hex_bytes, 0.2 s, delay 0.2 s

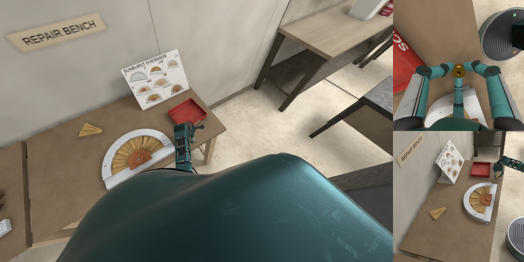R -53 841 417, -1 100 0, -29 0 -96, 23, tips 0 -19 152, 17 10 151, -18 10 152. Base. Head -37 61. Camera 1719, 0 87 49, 100 0 0

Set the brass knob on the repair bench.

8007FF82A800800800F18800800800800800800800800800800800800800800
